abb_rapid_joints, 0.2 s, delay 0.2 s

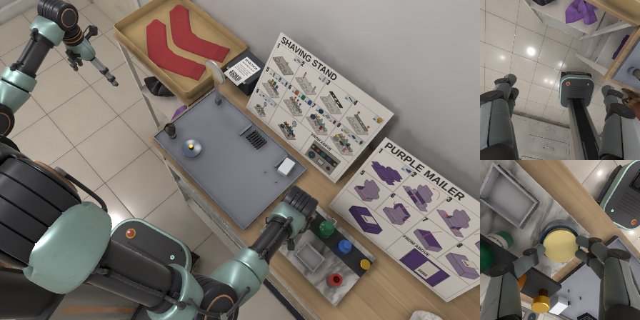R joints -7 40 74 43 -72 -127, 352 -520 65, -2 0 -100, -45 89 1, 45, tips 0 -31 145, 12 32 147, -12 31 147. L joints 14 -1 92 -1 -106 90, 491 230 189, 0 0 -100, 0 -100 0, 126, tips 0 75 145, 12 -74 147, -12 -74 147. Torso joints 918. Base. Camera 100 -508 1032, 36 20 -91, 47 -88 0
T_ROB_R: MoveAbsJ [-6.8,40.4,74.4,42.7,-72.3,-127.2], vmax, fine, tool0;
T_ROB_R: g_MoveTo 45.2;
T_ROB_R: Set_thumb [0.0,-31.0,144.9];
T_ROB_R: Set_index [11.5,31.5,146.6];
T_ROB_R: Set_middle [-11.5,31.0,146.5];
T_ROB_L: MoveAbsJ [14.3,-1.1,92.0,-1.1,-106.3,90.0], vmax, fine, tool0;
T_ROB_L: g_MoveTo 126.1;
T_ROB_L: Set_thumb [0.0,75.1,145.5];
T_ROB_L: Set_index [11.5,-74.1,146.5];
T_ROB_L: Set_middle [-11.5,-74.1,146.5];
Set_torso [918.2];
Set_base [0.0,0.0,0.0];

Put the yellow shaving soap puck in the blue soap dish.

T_ROB_R: MoveAbsJ [-6.6,40.3,73.9,42.6,-72.1,-127.5], vmax, fine, tool0;
T_ROB_R: g_MoveTo 46.1;
T_ROB_R: Set_thumb [0.0,-32.0,144.9];
T_ROB_R: Set_index [11.5,32.6,146.6];
T_ROB_R: Set_middle [-11.5,32.1,146.5];
T_ROB_L: MoveAbsJ [14.3,-1.1,91.9,-1.1,-106.3,90.0], vmax, fine, tool0;
Set_base [0.0,0.1,0.0];
